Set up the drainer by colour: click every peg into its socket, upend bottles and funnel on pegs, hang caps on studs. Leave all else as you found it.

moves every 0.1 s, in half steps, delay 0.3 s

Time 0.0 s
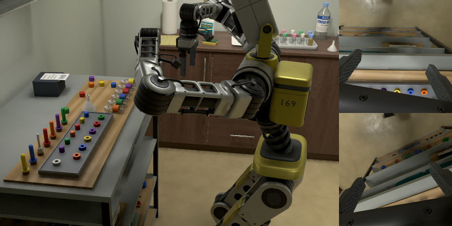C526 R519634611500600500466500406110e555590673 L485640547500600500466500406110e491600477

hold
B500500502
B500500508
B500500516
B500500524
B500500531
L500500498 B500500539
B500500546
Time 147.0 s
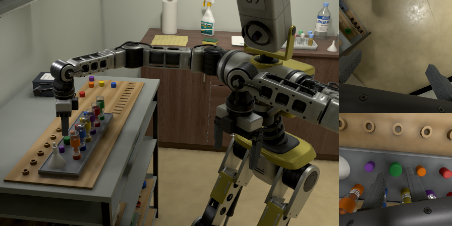C526 R413666546494600499482500598034e467616599 L543640467500600500563500422110e606600435

B500500498
B500500491
B500500482
B500500473
R500500502 B500500464
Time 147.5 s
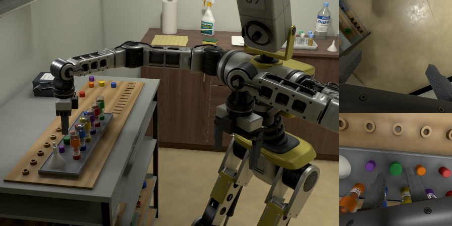C526 R413666546494600499482500598034e467615599 L543640467500600500563500422110e605600435

R500500502 L498500501 B500500455
B500500448
R500500502 B500500441
R500500502 B500500435
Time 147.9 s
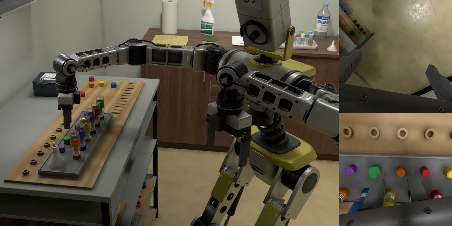C526 R413666557493600500488500599034e470615608 L537640469500600500558500418110e596600434

B500500429
B500500425
B500500421
R502500500 B500500419
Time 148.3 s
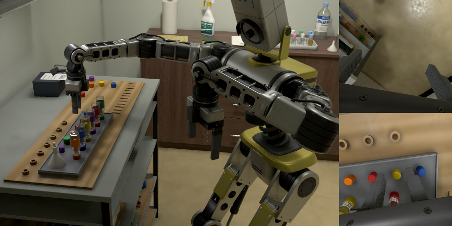C526 R415666585493600501504500600034e481615627 L523640479500600500544500410110e574600434

B500500418
B500500419
R500500500 B500500420
B500500422
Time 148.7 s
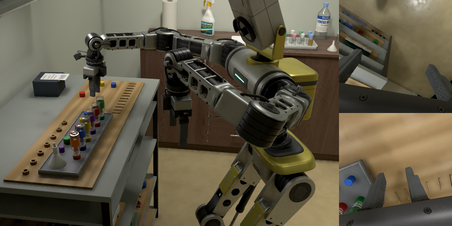C526 R428666629494600502530500595034e500615650 L505640497500600500519500402110e545600440

B500500425
B500500429
L500500500 B500500434
B500500440
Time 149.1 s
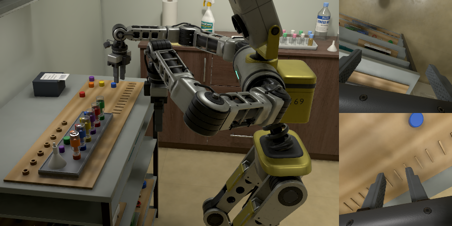C526 R449666664495600504552500585034e524616668 L492640519500600500495500400110e518600453

R498500500 B500500448
B500500456
R499500498 L500500498 B500500464
R499500498 B500500473
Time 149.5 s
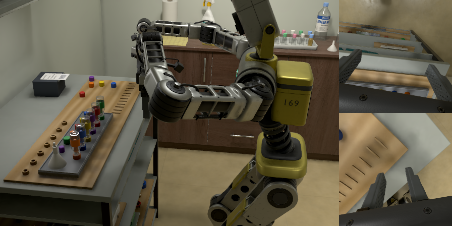C526 R471666687495600504567500575034e548616678 L487640536500600500477500403110e498600469

B500500482
B500500491
R498500500 L499500498 B506500496
B518500496
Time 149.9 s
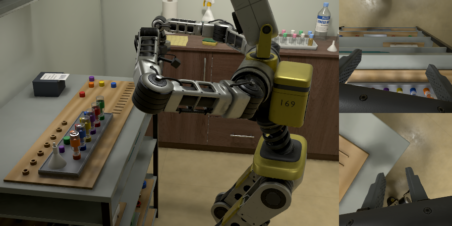C526 R489666701496600505576500565034e561616681 L485640549500600500464500407110e489600479

B534500492
B547499488
R498502501 B555499486
B556499486
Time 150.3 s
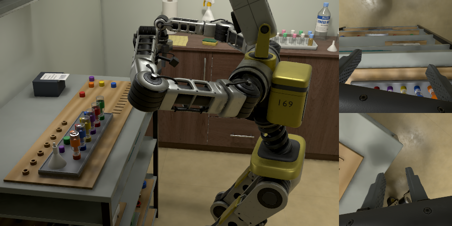C526 R489665704496600505577500563034e560616683 L482639552500600501462500407110e484600482

B552500487
B542500489
B528500492
B512500497
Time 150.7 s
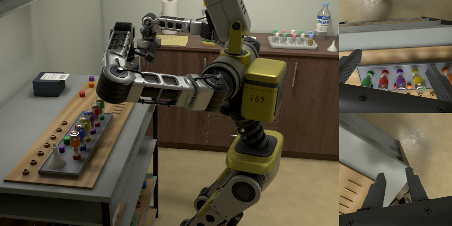C526 R474666717496600505580500560034e545615692 L461640565500600501459500409110e461600495

B501500505
B498500515
B499500525
R496502499 B500500536
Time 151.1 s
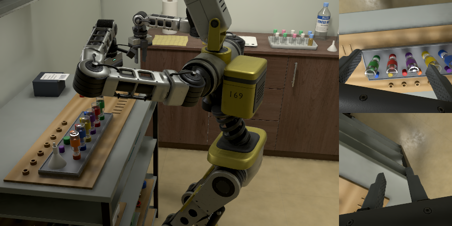C526 R465666724497600505581500558034e536615698 L449640574500600500457500410110e447601503

L500500498 B500500546
B501500555
R499500498500498500500 L500500498 B501500563
B500500569
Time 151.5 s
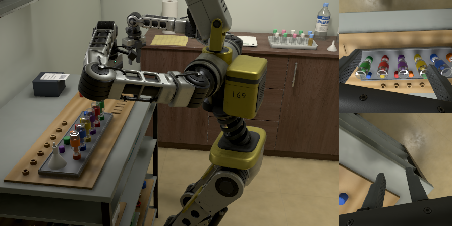C526 R456666718496600505577500564034e528615697 L450640566500600500463500407110e453601496

B500500574
R500498500 B500500577
B500500579
B500500580
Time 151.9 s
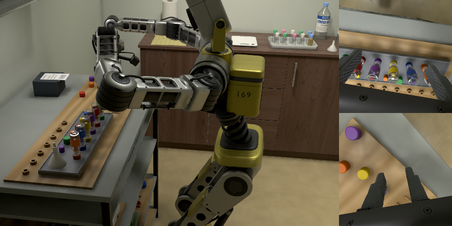C526 R430666697495600504563500578034e505616690 L453640547500600500481500402110e469601479

B500500579
B500500575
L500500500 B500500570
B500500564
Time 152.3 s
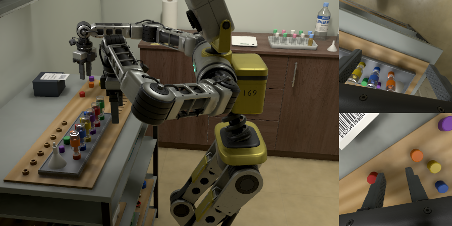C526 R405666666495600503543500590034e479616676 L462640525500600501504501400110e494601462

B500500558
B500500549
R501500502 B500500539
B500500529
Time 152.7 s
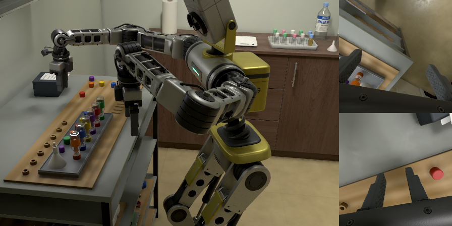C526 R388666632494600502523500597034e459615658 L474640507500600500525501403110e519601453

L500500502 B500500518
R500500502 L498500501 B500500508
R499500504
hold
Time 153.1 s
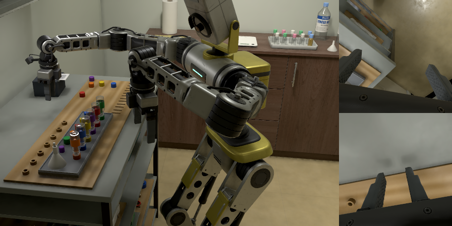C526 R382666612494600501511500599034e449615647 L483640498500600500537501407110e534601449

hold
hold
R510502517500502498500
R521506538499506496500
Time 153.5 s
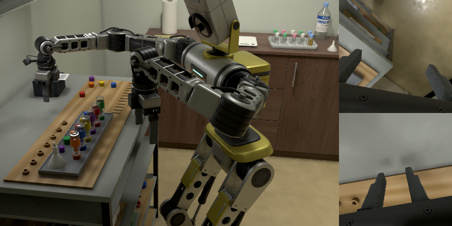C526 R382666610494600501509500600034e448615645 L484640498500600500539500408110e536601449

R534510562498508493500
R544514579498510493503
R549514591498512491500
R553514594499512489500
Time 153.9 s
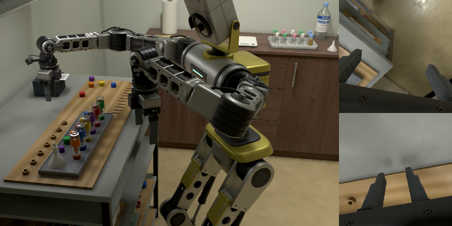C526 R384666614495600501511500599034e449616649 L484640497500600500539500408110e536601449

R553516594499512489500
R551516591498512491500
R545512583498512491500
R538510569498510493503
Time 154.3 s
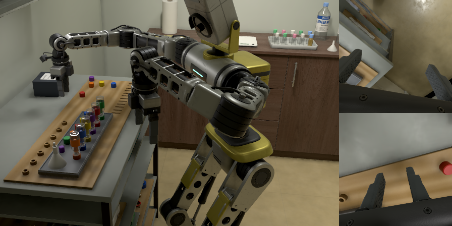C526 R394669632501600500519500598037e458618665 L484640498500600500539500408110e536601449

R527508550499506496500
R517504531501504496500
R507502514
hold
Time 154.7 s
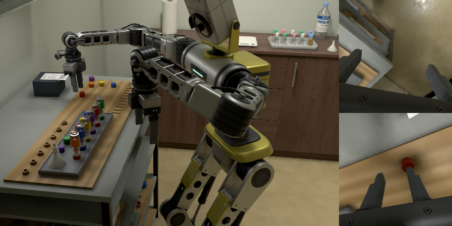C526 R404672650507600498528500596037e468619676 L484640498500600500539500408110e536601449

hold
R500500500
hold
hold
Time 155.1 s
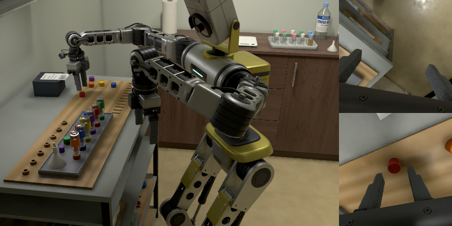C526 R406672654508600498529500596040e470619678 L484640497500600500539500408110e536601449

R500518500
R499536498498500500500
R499540498
R498532500
R500518500
hold
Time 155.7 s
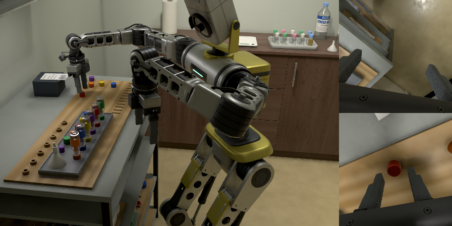C526 R406676654509600497529500596040e470620677 L484640497500600500539500408110e536601449

hold
hold
R500500500500500500496
hold
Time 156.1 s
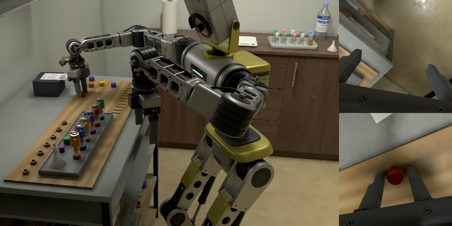C526 R406681654509600497529500596040e470621677 L484640497500600500539500408110e536601449

R500500500500500500496
hold
R500500500500500500496
hold
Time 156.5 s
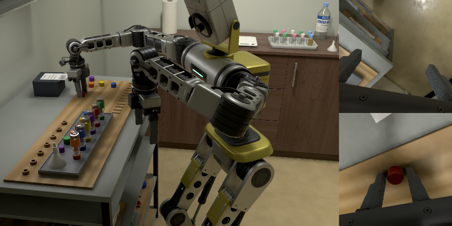C526 R406681654509600497529500596032e470621677 L484640497500600500539500408110e536601449

R500500500500500500496
hold
R500500500500500500496
hold
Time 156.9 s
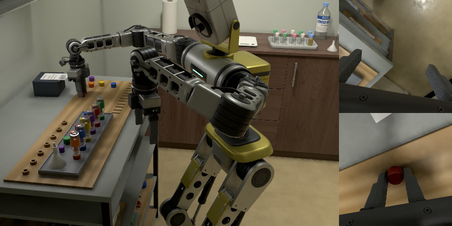C526 R406681654509600497529500596024e470621677 L484640497500600500539500408110e536601449

R500492500
R500476498
R503468480500494500500
R507474454500488500500
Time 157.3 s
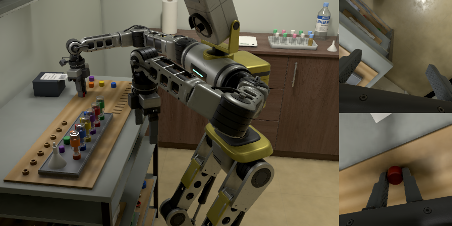C526 R406681654509600497529500596024e470621677 L484640497500600500539500408110e536601449

R510482428500482500500
R513484408500478500500
R514486396500476500500e469492474
R514486394500476500500e465492466
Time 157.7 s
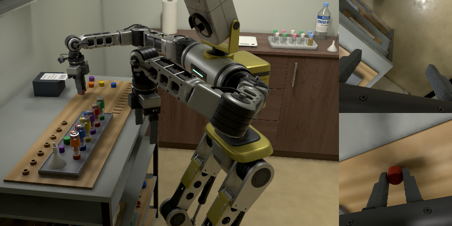C526 R407675648508600498524500597024e469620677 L484640497500600500539500408110e536601449

R514486394500476500500e463494460
R516486395500474500500e462496453
R516484395498474500500e461494449
R516486395499474498500e461494443
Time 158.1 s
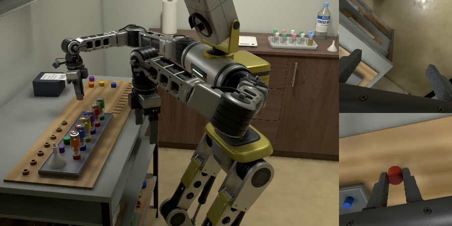C526 R410672626509600500506500600024e464619671 L484640497500600500539500408110e536600449

R514486396500476500500
R514486396500476500500
R514486396500476500500
R515488399500476500500
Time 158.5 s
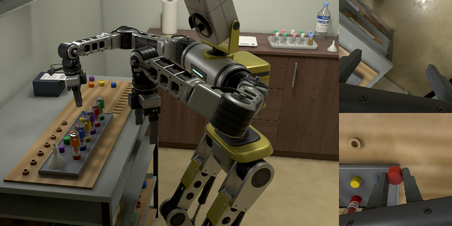C526 R413669603509600501487500599024e455617660 L484640498500600500539500408110e536601449

R512490410498478500500
R510494426498482500500
R506504450500488500500
R504516474500494500500
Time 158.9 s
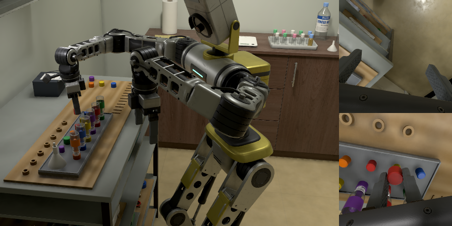C526 R417666581509600503469500595024e448616644 L484640497500600500539500408110e536601449

R502520492
hold
hold
hold
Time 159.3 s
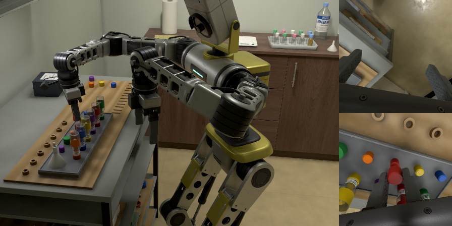C526 R418668572509600504462500592024e445617635 L484640497500600500539500408110e536601449

R498510500
R498522500500500502500
R500526500
R501524502
R500520502
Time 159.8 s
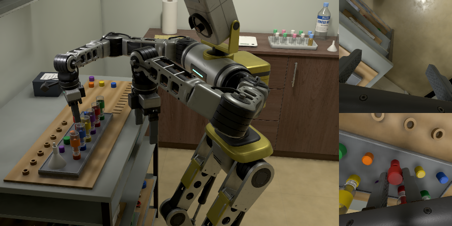C526 R418669572509600503462500592024e445618635 L484640497500600500539500408110e536601449

R500518500
hold
hold
R500500500
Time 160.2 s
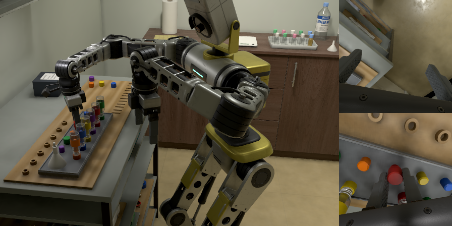C526 R418674572508600503462500592024e445620635 L484640497500600500539500408110e536601449

hold
R500500500500500500510
hold
hold
hold
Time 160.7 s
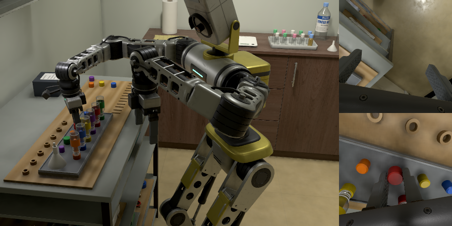C526 R418675572508600503462500592024e445620635 L484640497500600500539500408110e536601449

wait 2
R500480500
R499462504
R499458520500504500500
R498468543500510500500
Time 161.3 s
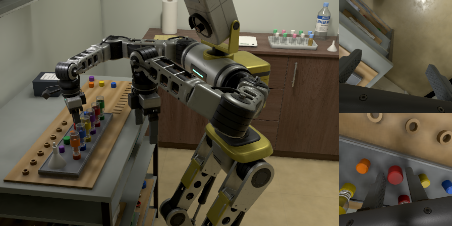C526 R418675572508600503462500592034e445620635 L484640497500600500539500408110e536601449

R495486571500518502500
R493500593500522502500
R494506606500524502500e536500587
R494508608500526502503e541496583
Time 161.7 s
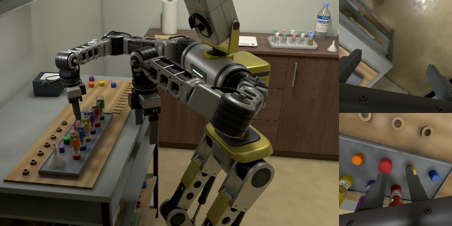C526 R417667578508600503467500594034e446617639 L484640497500600500539500408110e536601449

R494508608500526502500
R492508607500526502500
R492506607500526502500
R494508608500526502500
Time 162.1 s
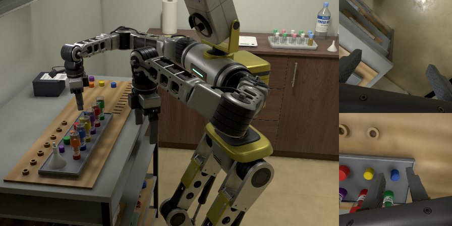C526 R416668598506600501482500598036e453617657 L484640498500600500539500408110e536600449

R494508608501526502500
R493508610501526502500
R491506609501526502500
R492506607501524502500
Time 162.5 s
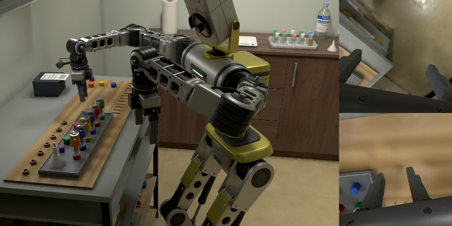C526 R414670624505600499504501600037e464618672 L484640497500600500539501408110e536601449

R492506607501524502500
R494508608501526502503
R494508608501526502500
R494506606501526502500
